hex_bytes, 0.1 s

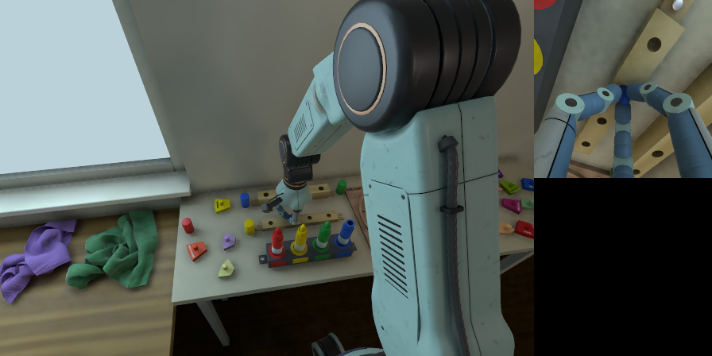R 68 623 419, 0 100 0, -15 0 99, 9, tips 0 -10 148, 11 7 148, -12 7 147. Base. Camera 661, 0 74 67, 100 0 0

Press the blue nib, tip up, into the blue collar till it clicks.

8007FE7C3800800800FFF8008387E97BC7D97D78427D87D6800800800
